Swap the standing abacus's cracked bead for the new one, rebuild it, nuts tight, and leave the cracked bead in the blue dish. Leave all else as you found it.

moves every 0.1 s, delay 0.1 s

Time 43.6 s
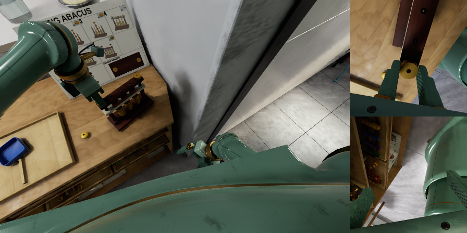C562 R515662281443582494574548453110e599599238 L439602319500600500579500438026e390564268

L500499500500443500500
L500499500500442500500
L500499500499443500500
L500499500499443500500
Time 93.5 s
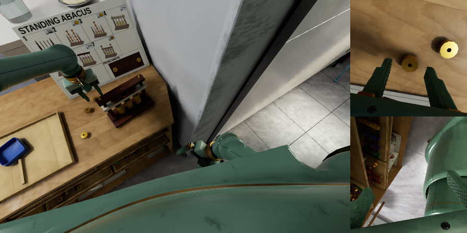C562 R515662281443582494574548453110e599599237 L412635347500600500412500452050e400547284

L518450490500522500500
L519448489499523500500e489466493
L520447488499525500500
L523450487499528500500
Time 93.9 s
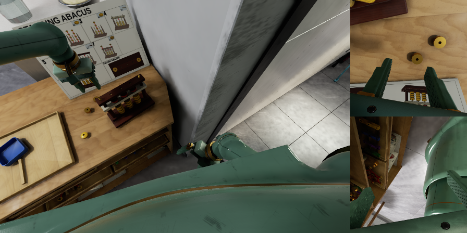C562 R515662281443582494574548453110e599599237 L419615343500600501402500480050e393533280

L527456485499532500500
L532465482499538500500
L535477480499542500500
L534490481499542500500
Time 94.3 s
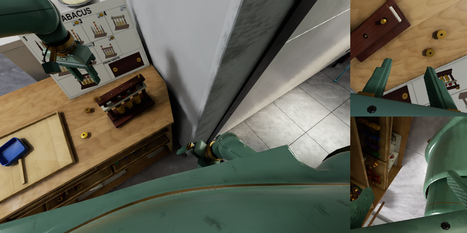C562 R515662281443582494574548453110e599599238 L429597337500600501403500526050e391524278

L531500483499538500500
L525505486500530500500
L518504489500521500500
L510502494500512500500
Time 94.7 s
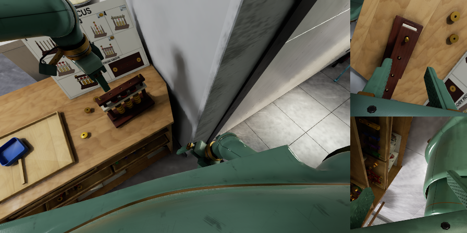C562 R515662281443582494574548453110e599599237 L442595330500600500430500572050e392525279

hold
hold
hold
hold
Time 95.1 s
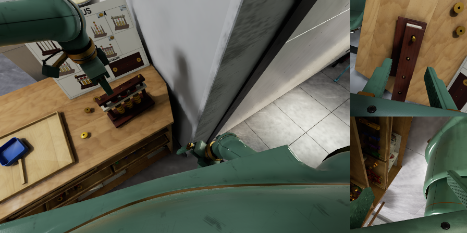C562 R515662281443582494574548453110e599599237 L445596329500600500438499579050e393526280

L503510502
L507521504499499499500
L506527503
L503525502
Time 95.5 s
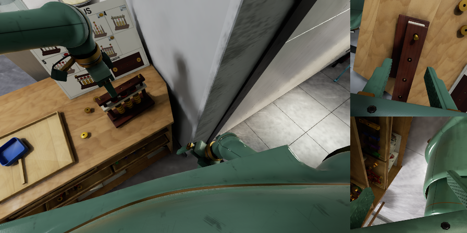C562 R515662281443582494574548453110e599599237 L446601330501600499438501578050e394529281

L501516500
L500505500501500500500
hold
L500499499500500500460
